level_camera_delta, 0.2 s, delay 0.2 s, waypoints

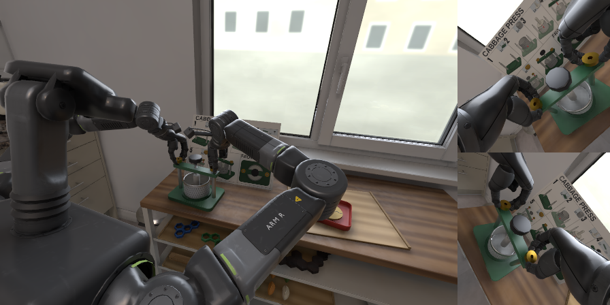R -43 381 676, 0 100 0, -21 0 98, 22, tips 15 27 124, 24 64 126, 6 64 125, -10 43 56, -22 42 51. L -188 382 736, -1 100 0, -50 0 -87, 22, tips 16 -28 124, 24 -64 126, 7 -65 126, -10 -43 56, -22 -42 51. Base. Camera 539, 1 43 90, 100 -3 0

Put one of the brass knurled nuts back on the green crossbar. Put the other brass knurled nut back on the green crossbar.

R500500501500593500485t502510498i499494498m500497498r500500500l500500500 L501499500499593500485t500490497i499505498m500507498r500500500l500500501 B500500500
